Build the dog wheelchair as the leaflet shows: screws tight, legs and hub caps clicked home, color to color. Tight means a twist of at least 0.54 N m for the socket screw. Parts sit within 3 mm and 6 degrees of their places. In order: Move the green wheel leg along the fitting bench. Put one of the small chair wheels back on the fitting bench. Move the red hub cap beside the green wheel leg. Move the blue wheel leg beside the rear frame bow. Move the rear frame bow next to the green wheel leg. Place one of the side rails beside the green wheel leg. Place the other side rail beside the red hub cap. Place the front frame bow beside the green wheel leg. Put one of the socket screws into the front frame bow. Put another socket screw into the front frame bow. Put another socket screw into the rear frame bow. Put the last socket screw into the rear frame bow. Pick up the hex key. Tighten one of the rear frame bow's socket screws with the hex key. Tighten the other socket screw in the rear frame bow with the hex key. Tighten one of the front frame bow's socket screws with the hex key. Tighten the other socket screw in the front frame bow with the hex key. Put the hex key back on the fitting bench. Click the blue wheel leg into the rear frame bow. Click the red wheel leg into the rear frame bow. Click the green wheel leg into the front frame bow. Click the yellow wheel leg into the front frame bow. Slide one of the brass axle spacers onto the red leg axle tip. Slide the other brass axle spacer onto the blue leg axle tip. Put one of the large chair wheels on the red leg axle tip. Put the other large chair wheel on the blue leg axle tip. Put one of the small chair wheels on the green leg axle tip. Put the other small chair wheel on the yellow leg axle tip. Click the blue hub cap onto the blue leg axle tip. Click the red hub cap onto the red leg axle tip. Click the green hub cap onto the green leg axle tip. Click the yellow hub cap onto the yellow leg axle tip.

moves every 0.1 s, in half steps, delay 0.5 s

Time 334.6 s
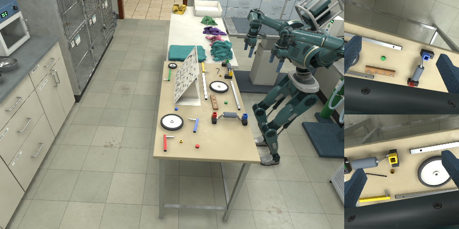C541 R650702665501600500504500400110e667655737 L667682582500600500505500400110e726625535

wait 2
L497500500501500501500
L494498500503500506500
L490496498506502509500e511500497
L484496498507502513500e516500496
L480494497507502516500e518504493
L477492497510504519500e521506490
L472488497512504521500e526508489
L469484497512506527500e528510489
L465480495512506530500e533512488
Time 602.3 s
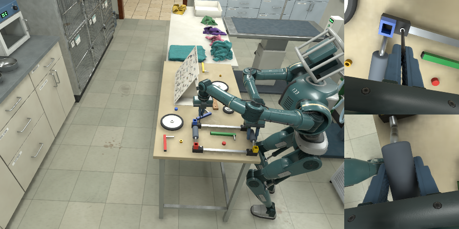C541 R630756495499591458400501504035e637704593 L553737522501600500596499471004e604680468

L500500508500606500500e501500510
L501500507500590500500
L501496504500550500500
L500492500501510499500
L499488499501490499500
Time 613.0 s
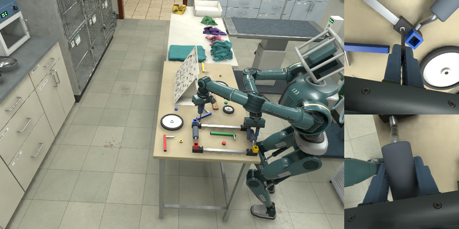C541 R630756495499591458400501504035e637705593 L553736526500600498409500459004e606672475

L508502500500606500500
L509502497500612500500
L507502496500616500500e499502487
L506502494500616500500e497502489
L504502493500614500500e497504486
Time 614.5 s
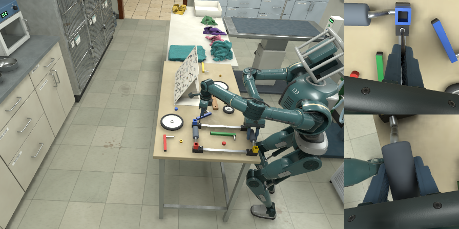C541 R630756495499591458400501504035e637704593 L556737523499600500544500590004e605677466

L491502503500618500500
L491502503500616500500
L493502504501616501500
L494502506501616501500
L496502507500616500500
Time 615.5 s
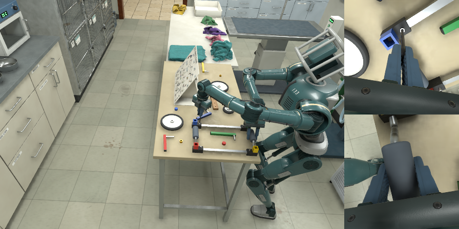C541 R630756495499591458400501504035e637704593 L552738523501600500541499409004e604681470

L500488500500490500500
L500486500501480501500
L499490499501462501500
L499498496500440500500
L500500494501414499500
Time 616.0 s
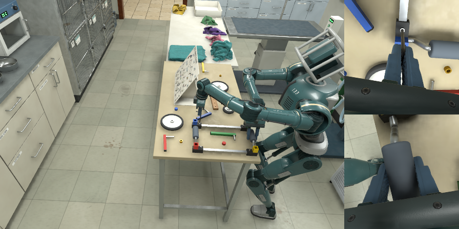C541 R630756495499591458400501504035e637704593 L552737524501600499481499402004e604682471

L503500492501396499500e502490487
L503500492500388500500e502486490
L504500493500388500500
L507500496500386500500
L507500496500386500500
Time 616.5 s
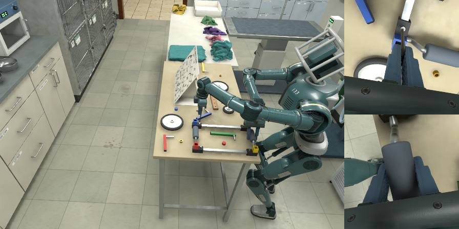C541 R630756495499591458400501504035e637704593 L552736524501600499517499401004e604681470

L509500497500388500500
L508500500501386499500
L507500502501384499500
L507500504500388500500
L507500504500386500500e503482503
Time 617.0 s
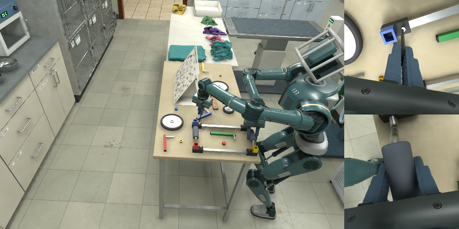C541 R630756495499591458400501504035e637705593 L553735522500600500594500465004e604679467

L506500506500386500500e503484506
L504500507500386500500
L504500507499386499500
L501500507501386499500
L498500507500386500500
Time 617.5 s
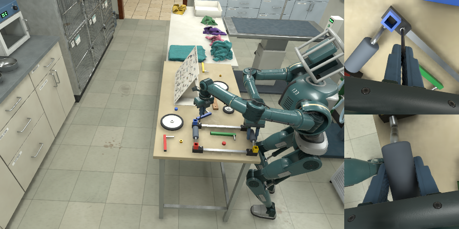C541 R630756495499591458400501504035e637705593 L555736523499600500576500564004e605676466

L496500507500388500500
L497498508500386500500
L494498506500386500500
L493500504500386500500e504488518
L493500504500388500500
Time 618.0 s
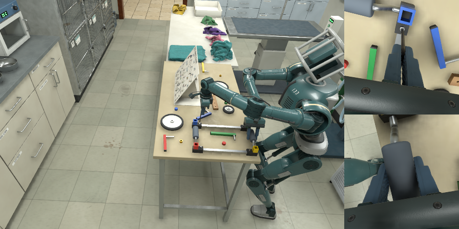C541 R630756495499591458400501504035e637705593 L556736524499600499471501596004e605674469

L493500501500388500500
L494502500500396500500
L493504498500410500500
L496502499500446500500
L500500500500482500500
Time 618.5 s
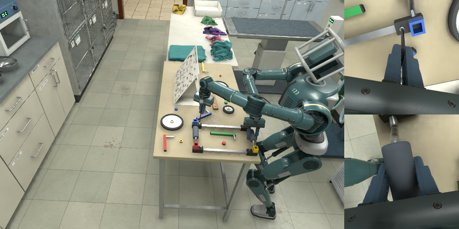C541 R630756495499591458400501504035e636705593 L554735526500600498405500532004e606672473

hold
L500500500
hold
L500502500
L500504500
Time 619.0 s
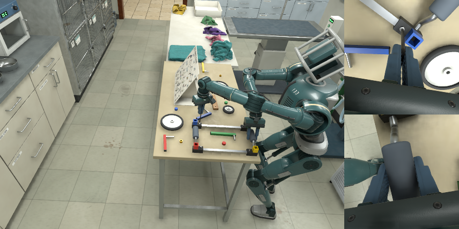C541 R630756495499591458400501504035e636705593 L553736526500600498409499459004e606671475

L500506500
L500508500500504500500
L501508501500528500500
L504504501500558500500
L507502502500588500500
L508502500501606499500
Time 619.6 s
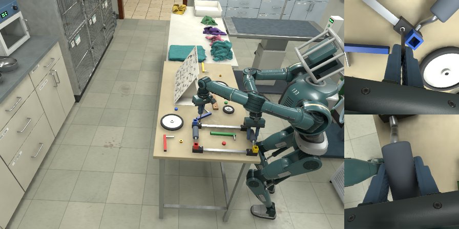C541 R630756495499591458400501504035e636705593 L553736526500600498409500459004e606672475

L509502497501614499500
L507502496500614500500
L507502496500616500500
L506502494500616500500
L504502493500616500500
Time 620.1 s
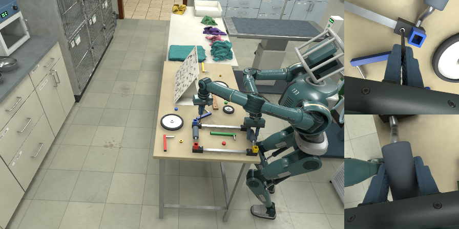C541 R630756495499591458400501504035e636705593 L554737526500600498400500508004e606673473

L502502493500614500500e499504487
L500502492500616500500
L497502491500616500500
L496502493500618500500
L494502494500618500500
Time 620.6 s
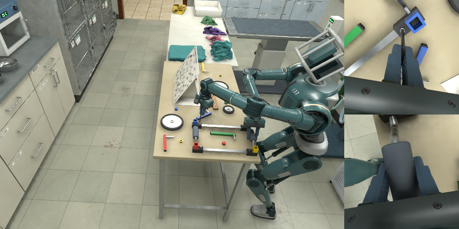C541 R630756495499591458400501504035e636705593 L556738525499600499460501591004e605675468

L493502496500616500500
L492502497500614500500
L490502498501614501500
L492502500501616501500e499504504
L491502503501616501500
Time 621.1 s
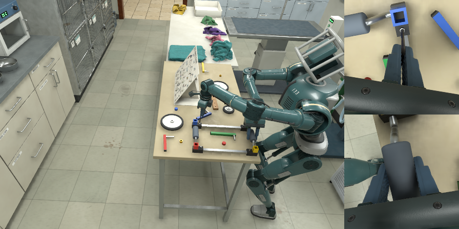C541 R630756495499591458400501504035e637705593 L555738523500600500570500571004e605678466

L491502506500616500500
L491502506500618500500
L493502507501616501500
L496502507501614501500
L497502508501614501500
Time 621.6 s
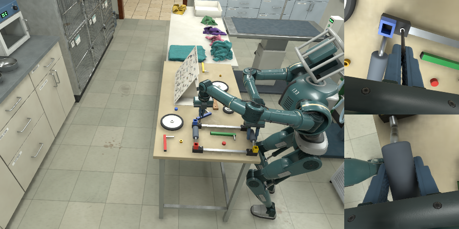C541 R630756495499591458400501504035e637705593 L554738522500600500599500483004e604680467

L498502510500606500500
L500500508500590500500
L500496506500552500500
L499492501501512501500
L500488500501490501500
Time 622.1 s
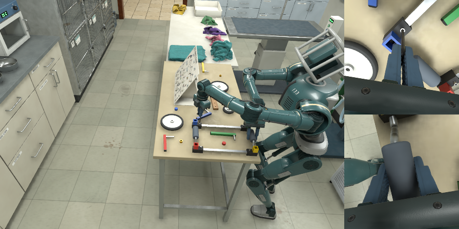C541 R630756495499591458400501504035e637705593 L552738523501600500531499405004e604682470

L501486499500480500500
L500492497500460500500
L499498496500438500500e503490494
L500500494501414499500
L502500493501398499500
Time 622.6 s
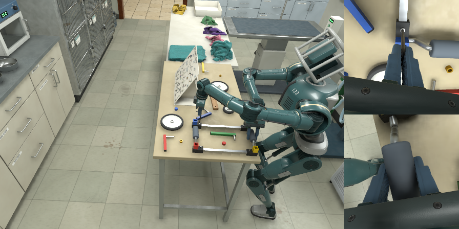C541 R630756495499591458400501504035e637705593 L552737524501600499483499401004e604682471

L503500492500388500500
L504500493500386500500
L507500496500388500500
L509500497501388499500
L509500497501386499500e502484493
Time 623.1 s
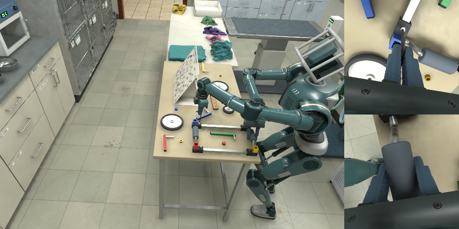C541 R630756495499591458400501504035e637705593 L552736524501600500536500407004e604680470

L507500499499386499500e506484494
L508498503500386500500
L510500504500386500500
L507500504500386500500
L506500506501388499500
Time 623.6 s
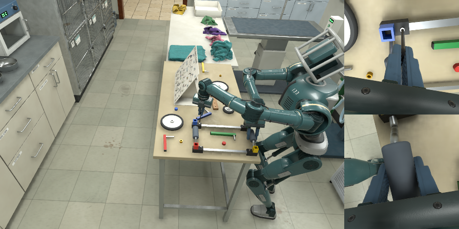C541 R630756495499591458400501504035e637705593 L554736522500600501600500496004e604678466

L504500507501386499500
L501500507500386500500
L500500508499386499500
L500500508500386500500
L498500507500386500500e504486513
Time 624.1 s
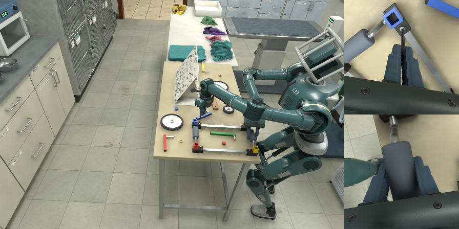C541 R630756495499591458400501504035e637705593 L556736523499600500552500585004e605676466

L496500507500388500500
L493498507500386500500
L493500504501386499500
L493500501501386499500
L493500501500388500500
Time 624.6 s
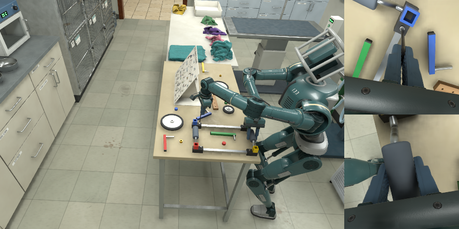C541 R630756495499591458400501504035e637705593 L556736525499600499461500592004e605673469

L493502501499396499500
L494502500500412500500
L497502497500446500500
L499500499
hold
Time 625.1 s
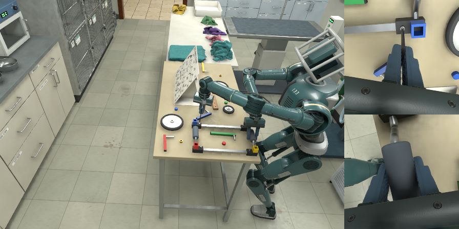C541 R630756495499591458400501504035e637705593 L554736526500600499400500500004e606672473

L500500500500500500500
hold
hold
L500502500
L499504501
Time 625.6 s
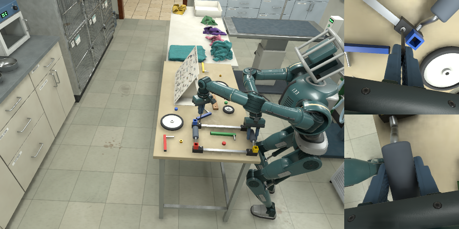C541 R630756495499591458400501504035e637705593 L553736526500600499409500459004e606672474

L499508501
L500508500500504500500
L503508500500528500500
L504506501500558500500
L507502502500588500500
L508502500500606500500e500500489
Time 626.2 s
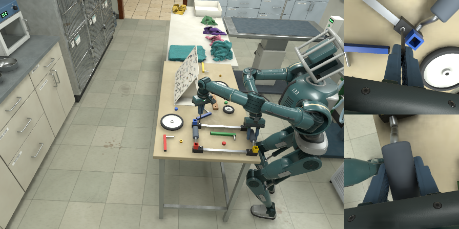C541 R630756495499591458400501504035e637705593 L553737526500600499409500459004e606672475

L507502499501614499500
L507502496501614499500
L506502494500614500500
L506502494500616500500
L504502493500616500500
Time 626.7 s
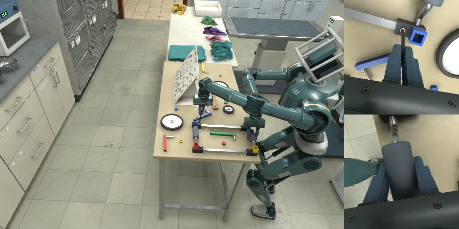C541 R630756495499591458400501504035e637705593 L554738526499600498402500519004e606673473

L502502493500616500500
L500502492500616500500
L497502491500616500500e500504489
L496502493500616500500
L494502494500616500500
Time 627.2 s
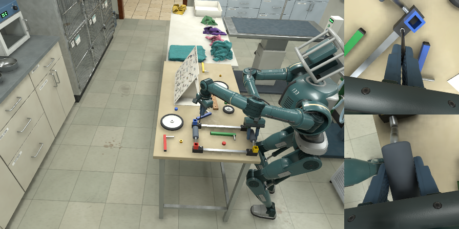C541 R630756495499591458400501504035e637705593 L556738525499600499470501595004e605675469

L493502496500616500500
L493502496501618501500
L492502497501616501500
L492502500500616500500
L491502503499616501500
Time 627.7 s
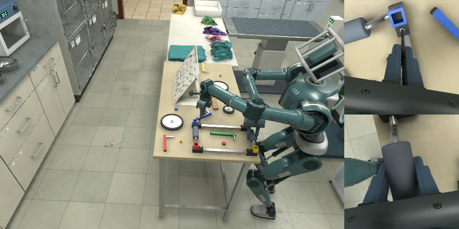C541 R630756495499591458400501504035e637705593 L555738523500600500569500572004e605677466

L493502504500616503500
L491502506500616500500
L493502507500616500500e500502514
L494502508500616500500
L497502508501614501500
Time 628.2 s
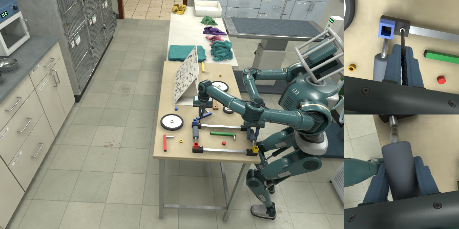C541 R630756495499591458400501504035e637705593 L553738522500600500592500462004e604680467

L498502507500606500500
L498500507500592500500
L500496506500550500500
L501492501501512501500
L500488500501490501500
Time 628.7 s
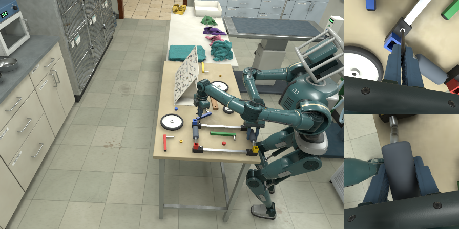C541 R631756495499591458400501504035e637704593 L552738524501600499521499402004e604682470

L499486499500480500500
L499492499500460500500
L501498496500438500500
L502500493500416500500
L502500493501398499500
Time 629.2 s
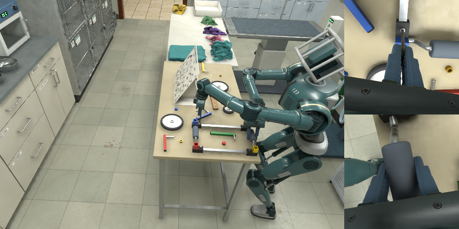C541 R630756495499591458400501504035e637704593 L552737524501600499483500401004e604682471

L503500492501388499500e502490487
L506500492500386500500e502486487
L507500496500388500500
L507500499500388500500
L507500499501386499500
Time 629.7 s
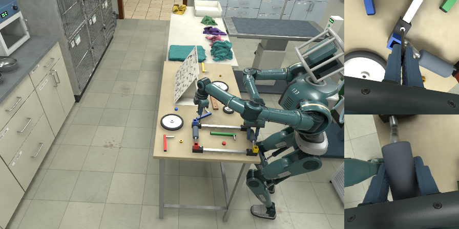C541 R630756495499591458400501504035e637704593 L552736523501600500545500411004e604681470

L507500499501384499500
L508500500500386500500
L508500503500386500500
L507500504500388500500
L504500507500386500500e503484509
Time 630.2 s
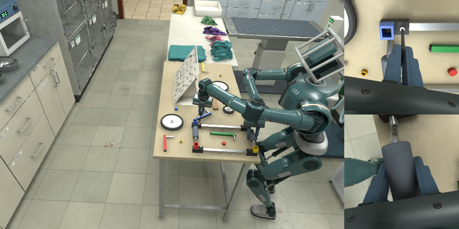C541 R630756495499591458400501504035e637705593 L554736522500600501600500506004e604678467

L503500509500388500500
L503498509501386499500
L501500507501386499500
L498500507500386500500
L498500507500386500500
